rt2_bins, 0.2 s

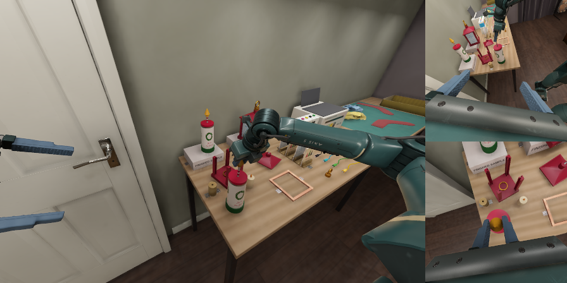R 486 -272 252, 42 2 -91, 7 -100 1, 26. L 384 150 413, 24 -81 -54, -91 1 -42, 110. Base. Camera 113 -31 615, 79 -29 -54, -35 -94 0

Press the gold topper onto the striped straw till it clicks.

0 128 128 123 128 128 128 255 128 128 128 128 128 128 0 128 128 128
